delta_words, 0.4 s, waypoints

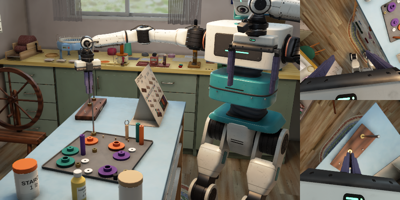R -320 554 1777, 0 100 0, 90 0 43, 5. L 330 318 1093, 0 100 0, -81 0 59, 128. Base. Camera 1419, 0 32 95, 100 -1 0

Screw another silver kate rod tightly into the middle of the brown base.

R right 2 down 1 cw 50 close 5 L right 0
